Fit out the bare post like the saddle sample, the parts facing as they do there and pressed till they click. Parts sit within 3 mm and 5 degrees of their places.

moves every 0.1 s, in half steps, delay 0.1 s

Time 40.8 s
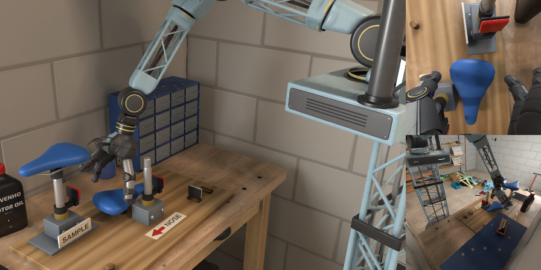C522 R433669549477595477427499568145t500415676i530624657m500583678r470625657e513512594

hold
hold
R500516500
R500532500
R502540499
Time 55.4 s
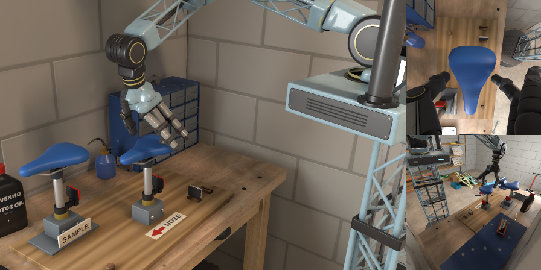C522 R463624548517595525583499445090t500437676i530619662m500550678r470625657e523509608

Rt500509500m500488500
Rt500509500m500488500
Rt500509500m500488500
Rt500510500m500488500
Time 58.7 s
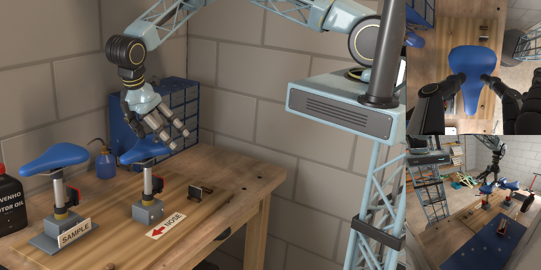C522 R463626548517595525583499445031t500472676i530625657m500526678r470623658e522510608

R500518500
R499524498
R499530498
Rt500503500i500499501m500494499r500501499
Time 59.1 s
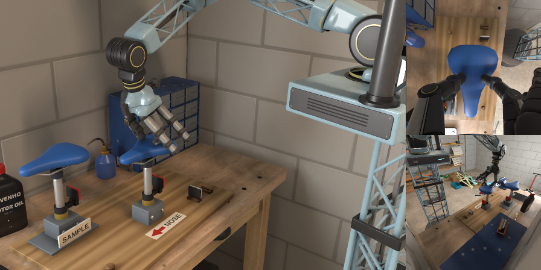C522 R463626548516595525583500445031t500472675i530625657m500526677r470623658e522510607

Rt500510497i500493506m500483495r500498502
Rt500519494m500470489r500495504
Rt500528489i500492506m500458481r500492506
Rt500497503i500505496m500512505r500505496
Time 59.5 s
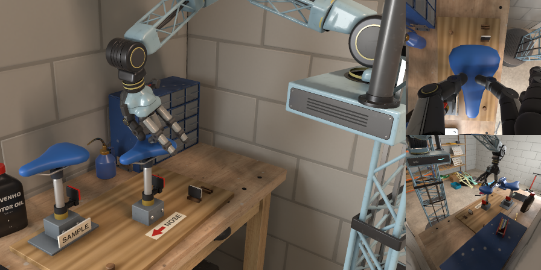C522 R462627549515595526583502444007t500477673i530619662m500506671r470619662e522510607

R510526492t500492504r500505496
Rt500490505
Rt500492504m500514504r500505496
R503530497t500493504m500515504r500505496
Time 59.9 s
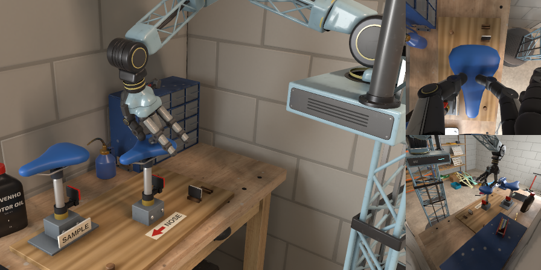C522 R462627549515595526583503444018t500474674i530625657m500515675r470621661e522510607

Rm500516504
Rt500492504m500517505
Rt500492504m500517505
Rt500492504m500518505
R503528497t500491505m500519506
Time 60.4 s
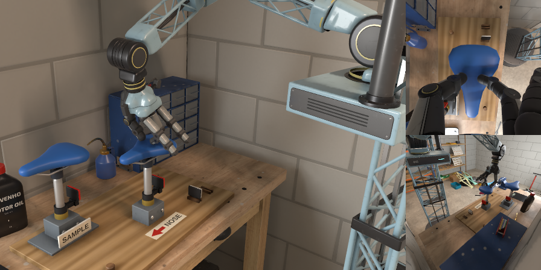C522 R462627548515595526583503444022t500474675i530625657m500519675r470624657e522510607

R505508496m500519506e501512508
R507482497t500489504m500521505e508498510
R518448497t500486502m500520502e519472512
R537416497t500491499m500504499e533444513
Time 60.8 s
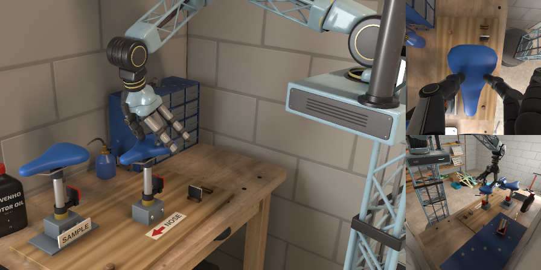C522 R463625548516595525583501444046t500468679i530625657m500536681r470625657e523509608

R559410493t500494497m500499497e542434516
R573424490t500495497m500499498e545438517
R581442489t500493498m500504499e545446517
R586454489t500491499m500508500e542454514
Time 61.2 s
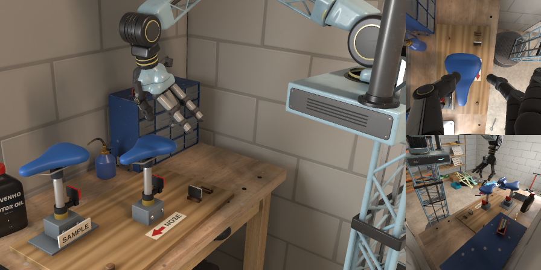C522 R474608546516596525583500445059t500459677i530625657m500541679r470625657e531497611

R573470490t500489499m500510499
R551482494t500488500m500511500
R525494497t500487500m500512500
Rt500487500m500512500
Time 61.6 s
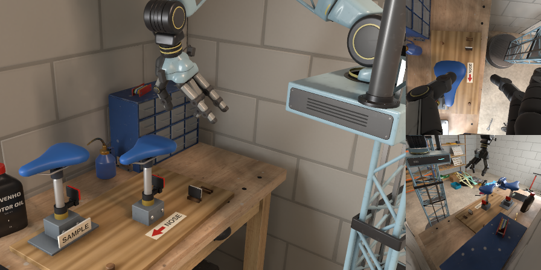C522 R489601545516595525583500445080t500448676i530625657m500551678r470625657e539488614

Rt500488500m500512500
Rt500488500m500511500
Rt500490500m500509500
hold
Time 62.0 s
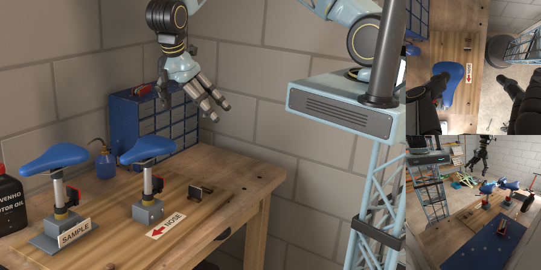C522 R490600544517595525583499445109t500434676i530625657m500566679r470625657e539488614

hold
hold
hold
hold
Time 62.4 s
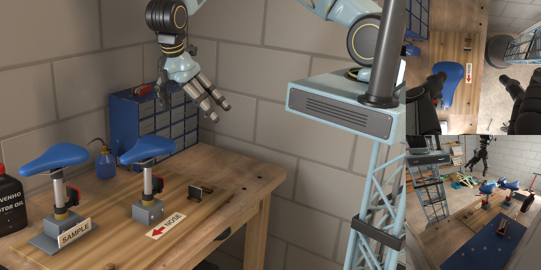C522 R490601544517595525583499445120t500428676i530625657m500570679r470625657e539488614

hold
hold
hold
hold
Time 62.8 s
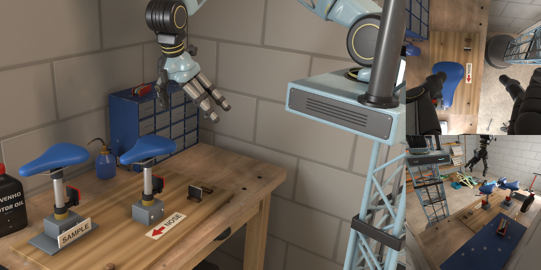C522 R490601544517595525583499445120t500427676i530625657m500571679r470625657e539488614

hold
hold
hold
hold
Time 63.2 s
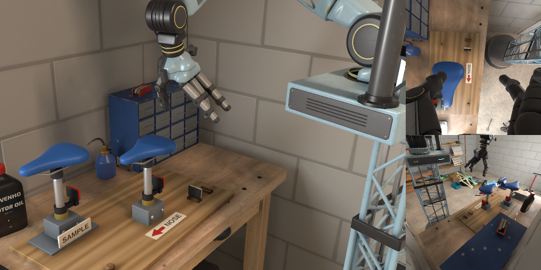C522 R490601544517595525583499445120t500427676i530625657m500571679r470625657e539488614

done
